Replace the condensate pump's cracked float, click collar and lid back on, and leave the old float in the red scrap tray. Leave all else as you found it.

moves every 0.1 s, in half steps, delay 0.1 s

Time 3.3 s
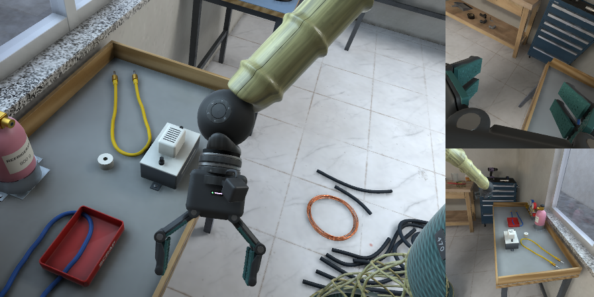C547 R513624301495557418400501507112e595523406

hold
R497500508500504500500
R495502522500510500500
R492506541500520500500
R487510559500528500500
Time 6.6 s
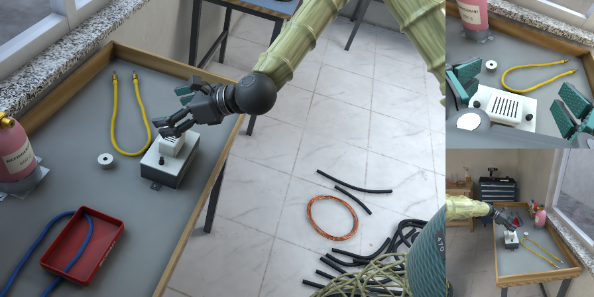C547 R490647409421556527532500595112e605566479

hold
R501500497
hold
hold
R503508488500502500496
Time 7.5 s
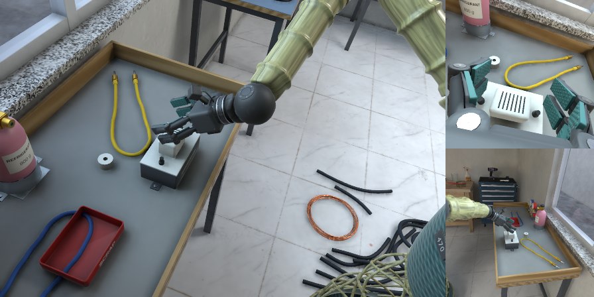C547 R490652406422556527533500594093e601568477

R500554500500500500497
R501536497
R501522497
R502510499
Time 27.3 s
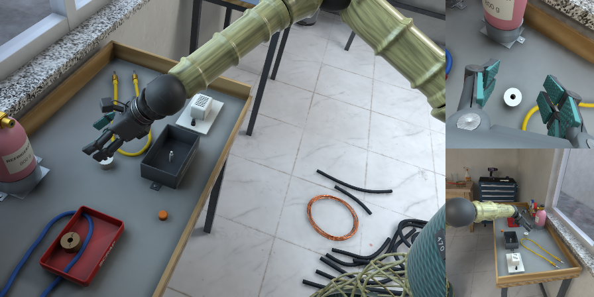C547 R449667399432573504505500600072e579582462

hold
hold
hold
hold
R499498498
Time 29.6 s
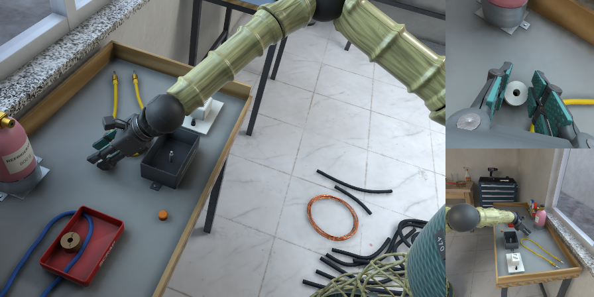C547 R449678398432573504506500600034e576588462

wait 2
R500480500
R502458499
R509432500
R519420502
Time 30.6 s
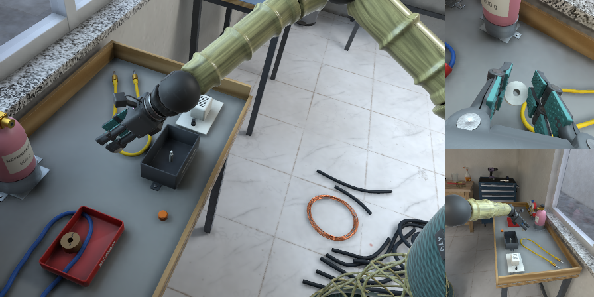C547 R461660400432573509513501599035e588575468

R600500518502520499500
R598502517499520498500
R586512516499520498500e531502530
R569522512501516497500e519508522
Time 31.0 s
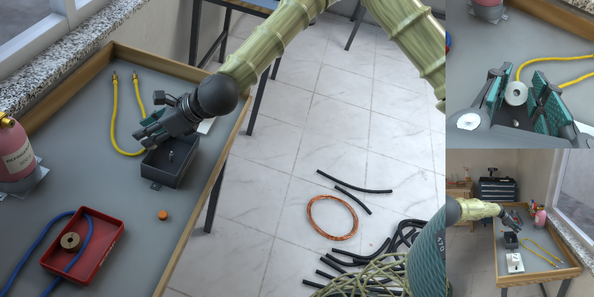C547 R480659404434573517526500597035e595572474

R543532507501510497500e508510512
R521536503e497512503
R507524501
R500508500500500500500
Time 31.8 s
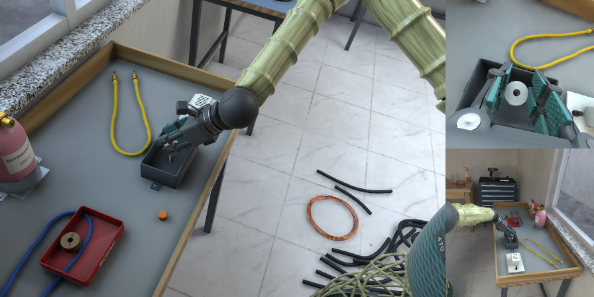C547 R491666406436573522533500594035e597575478

R500522500
R499514498
hold
hold
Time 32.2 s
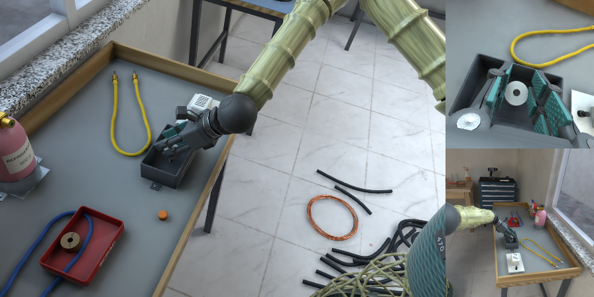C547 R491671406436574522533500594035e596577477

R500500500
hold
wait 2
R502516499
R502532499
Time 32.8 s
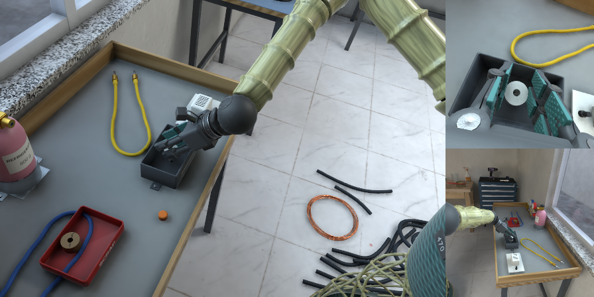C547 R491671406436573522533500594035e596577477

R500534500
R500522500500500500516
R501510497
hold
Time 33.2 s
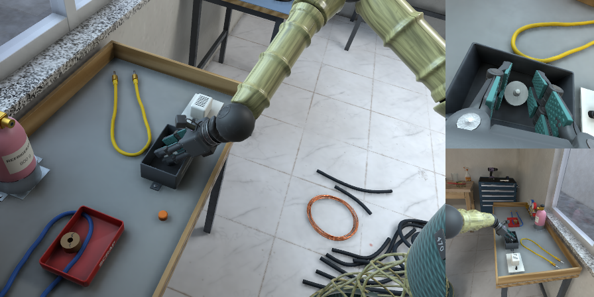C547 R491677406436574522533500594044e594580477

hold
hold
hold
R500478500
R499454498
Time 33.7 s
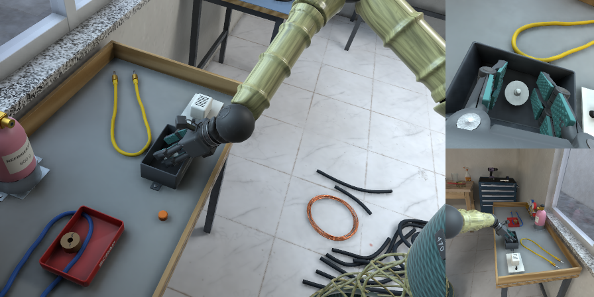C547 R491676406436574522533500594051e594580477

R501430493
R501420482501500502504
R501438453502500505500
R501466425503500507508
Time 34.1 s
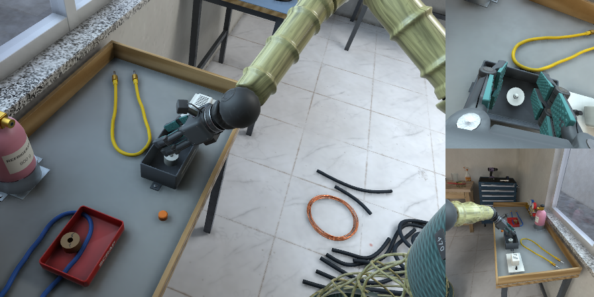C547 R491662403435573523533500594051e597574477

R501486405505500511500
R501494392506500513512
R504498388503500512500
R503504391503500512503
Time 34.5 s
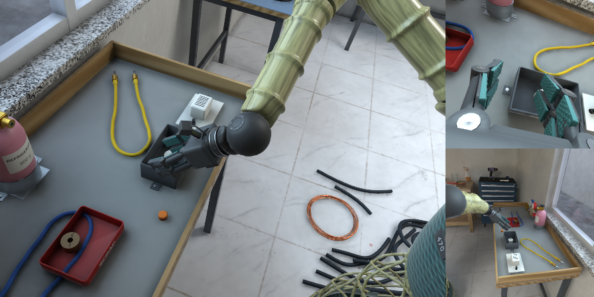C547 R492659379429566525533500594063e584569459

R503512404505498511500
R501522425504500509500
R502532455
R501538482
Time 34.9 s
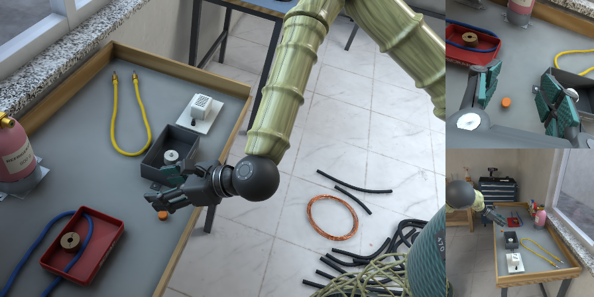C547 R492663363425560527533500594066e575569447

R500524496
hold
hold
R500500500
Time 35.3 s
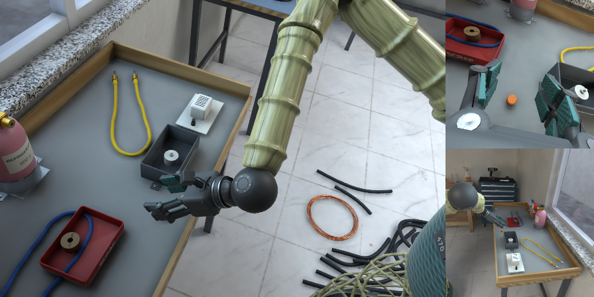C547 R492667362425560527533500594066e571572444

hold
hold
hold
R501498502
hold
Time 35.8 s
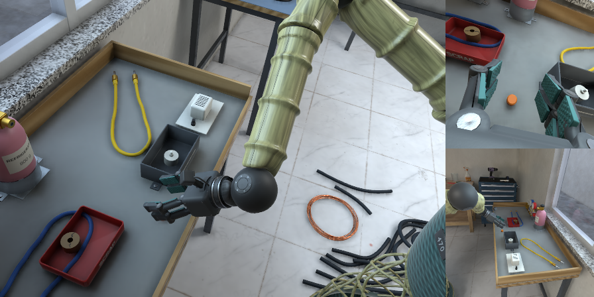C547 R492667362425560527533500594066e571572444

hold
hold
R499518498500500500485
R499538498500500500469
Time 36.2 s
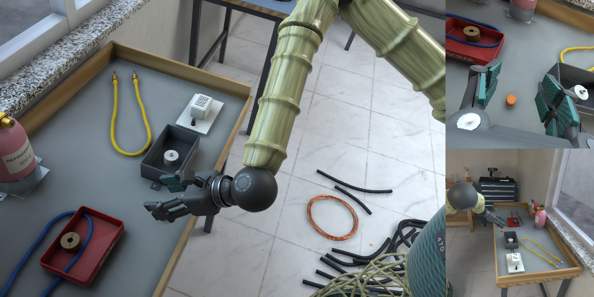C547 R492668363425560527533500594062e571573444

R500550500
R500552500500498500493
R502540499
R502526499500500500500
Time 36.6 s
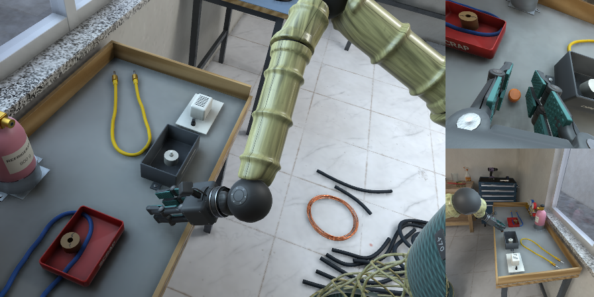C547 R492678363425561526533500595034e568578443

R501512497
hold
hold
R500498500500500500466
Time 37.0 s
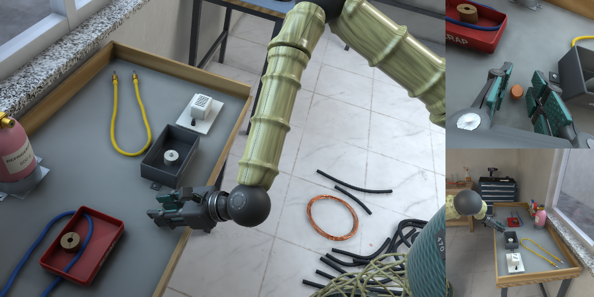C547 R492680362425560526533500594034e567580443

hold
R500500500
hold
hold
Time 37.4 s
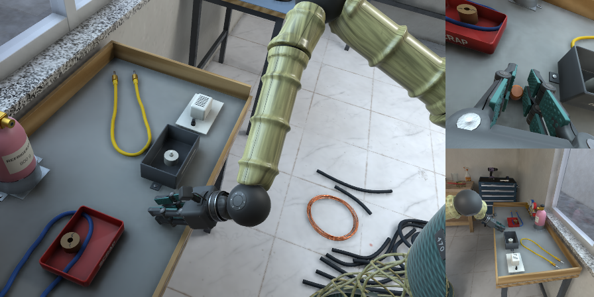C547 R492680362425560526533500594021e567580443

hold
R500478500
R500454500
R502430504
R501422513
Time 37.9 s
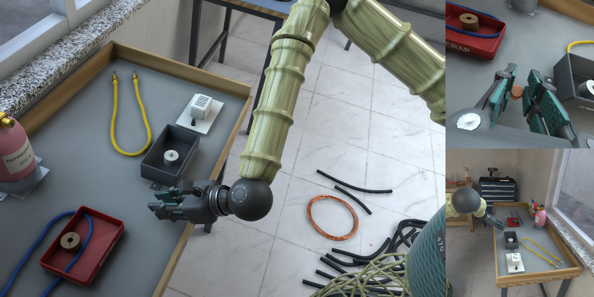C547 R492674363425560526533500594021e569577444

R499434538
R500458568
R500482592
R501494603
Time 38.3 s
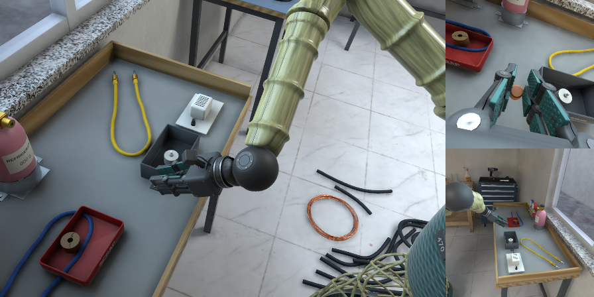C547 R492662373425560526533500594021e577570452

R501500609
R500500607
R501508594
R502518576
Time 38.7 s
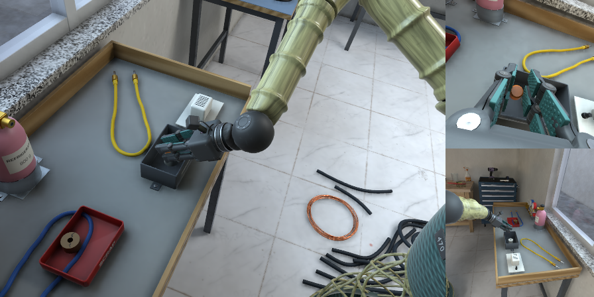C547 R492662396425560526533500595021e591572470

R502530548
R501536522
R501526506
R500508500
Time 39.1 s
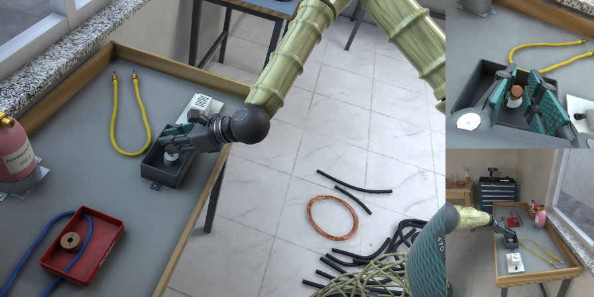C547 R492668406425561526533500594021e596576477

hold
hold
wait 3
R501498497
hold
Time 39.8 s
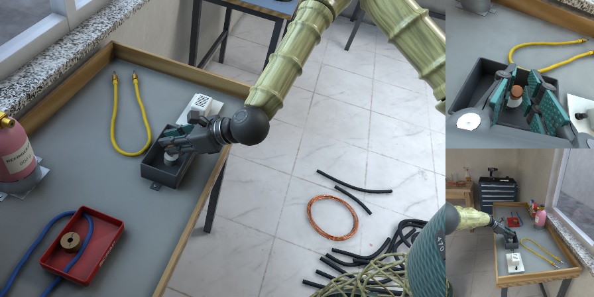C547 R492669406425560526533500594021e596577477

hold
hold
R499504498
R499508498
R499510498
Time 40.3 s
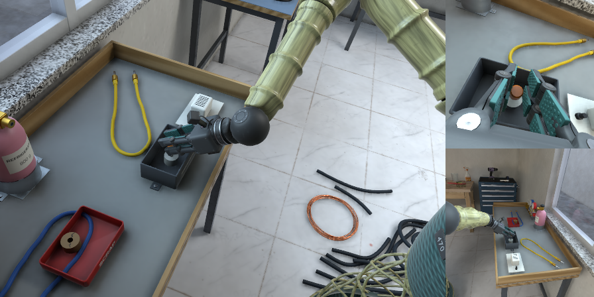C547 R492669405425560526533500594021e595577477

R500508500
R502506499
hold
hold
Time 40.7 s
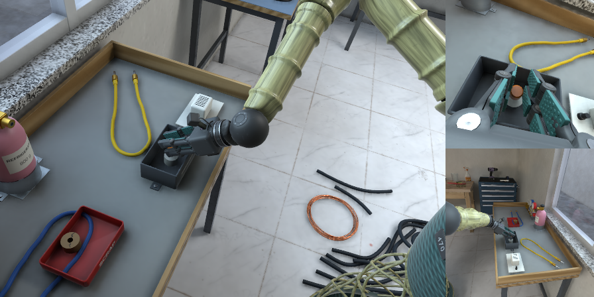C547 R492670405424560526533500594021e595578477

R500500500
R500498500
hold
R501500497
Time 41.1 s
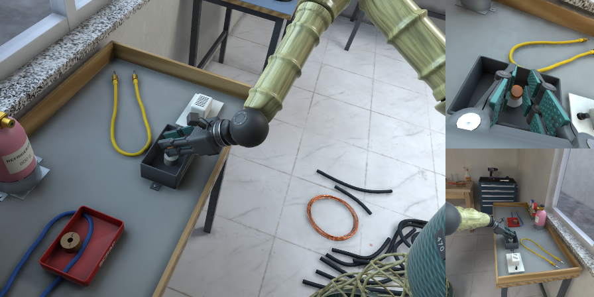C547 R492670405425561526533500594021e595577477

R501504497
hold
R500504500
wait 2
R500500500
R500498500
hold
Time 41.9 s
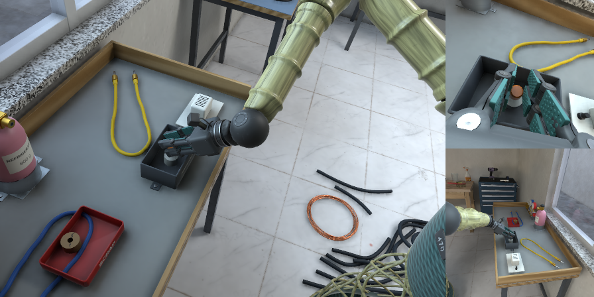C547 R492670405425560526533500594021e595577477

R500500500
R500504500
hold
R500502500
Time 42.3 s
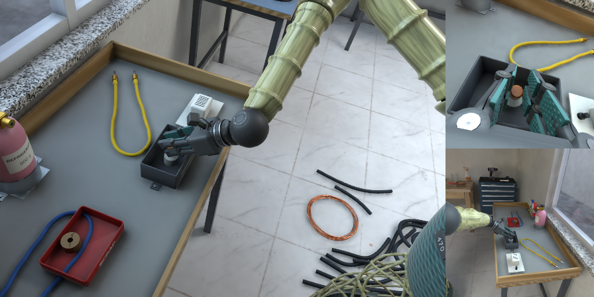C547 R492670405425560526533500594021e595578477

hold
hold
R501508497
R501516497
R499520498
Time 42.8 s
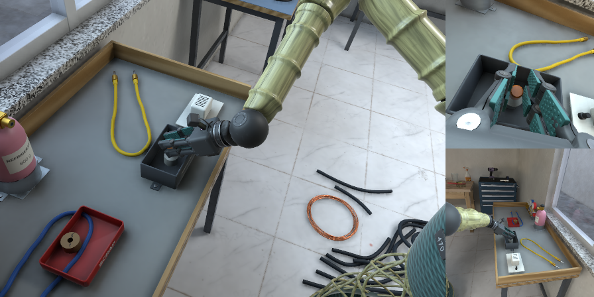C547 R492671405425561526533500594021e595578477

R500524500
R500530500
R500532500
hold
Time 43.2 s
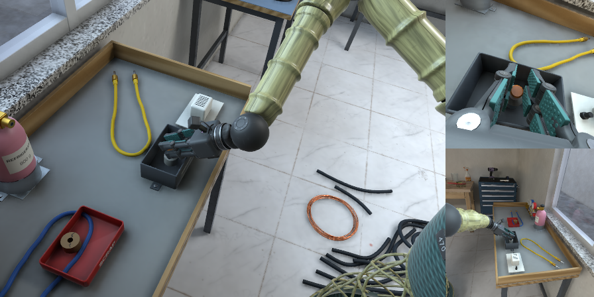C547 R492672405424559527533500594021e594579477

hold
R500516500
R500506500
R499504498
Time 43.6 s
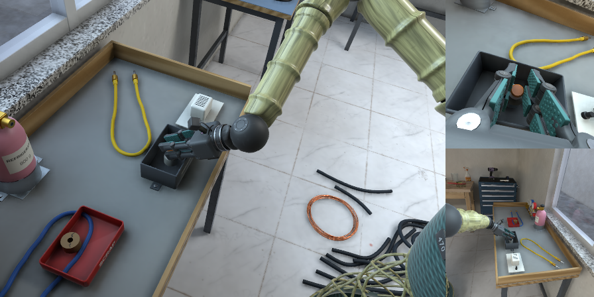C547 R492673405424559527533500594021e594579477

hold
R499504498
hold
R499502498
R499498498
R499494498
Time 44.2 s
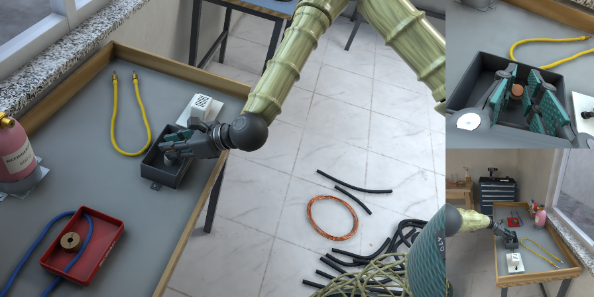C547 R492673405425560527533500594021e594579477

hold
hold
R499492498500500500517
hold
hold
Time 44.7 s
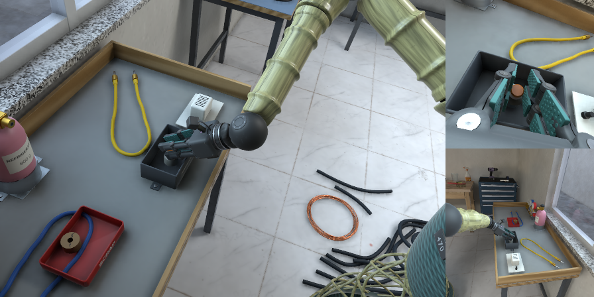C547 R492673405425561526533500594022e594579477

R502502499
R500492500500500500503
R500474500
R504452505500500500507
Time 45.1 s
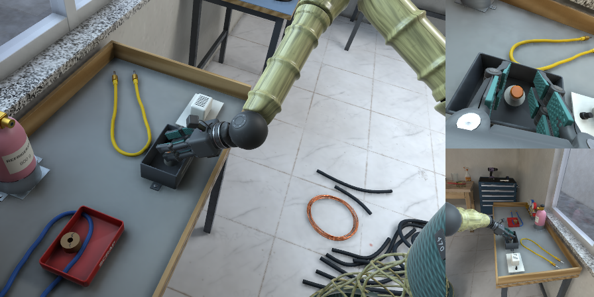C547 R492671405425561526533500594041e594578477

R507436516
R512442536501500502510
R519466562
R524486581501500502512
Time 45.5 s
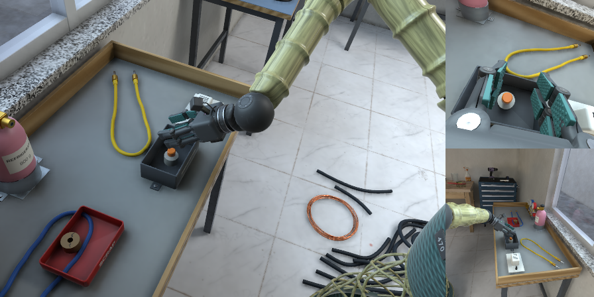C547 R494659409425560526533500594058e602573480

R528494591502500504500
R530498594502502504513
R530498594
R530500596501500502513
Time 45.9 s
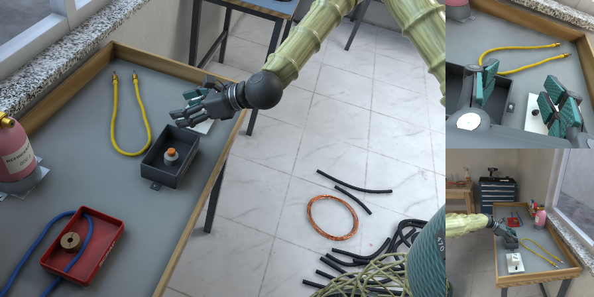C547 R499657428423558527533500594081e619576493

R530498596502500504500
R529504588502502504509
R521512572
R515522548
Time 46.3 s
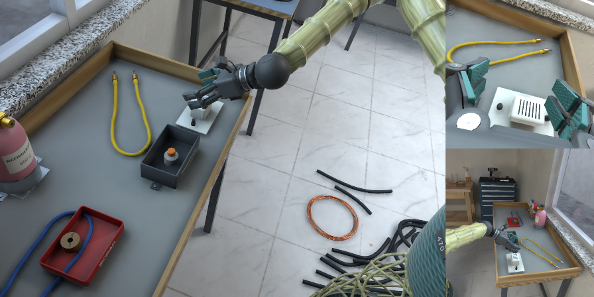C547 R506658449422557527533500594101e638584504

R507530525
R504526509
R500512500
R501502497
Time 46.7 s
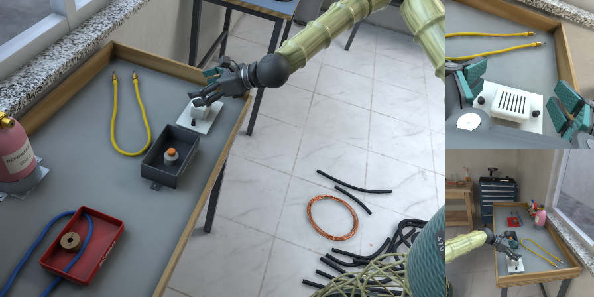C547 R508663456422556528534500594101e643589507

hold
hold
R499518498501500502494
R499536498501500502479
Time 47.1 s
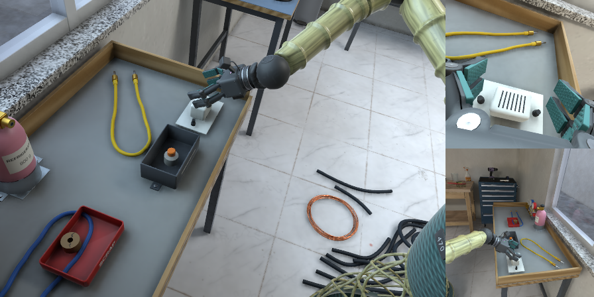C547 R508664456422556528534500594101e643590507

R499548498500500500500
R502552499
R502540499
R502524499
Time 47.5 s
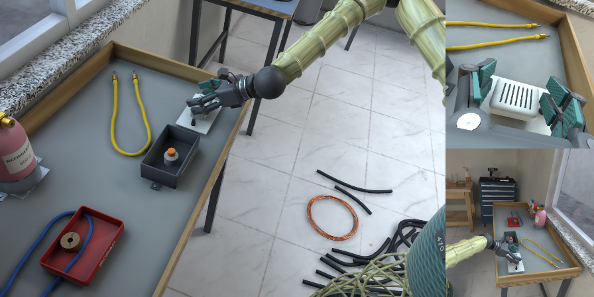C547 R508673456422556528534500594080e639593507

R501510497
hold
hold
R500498500500500500460
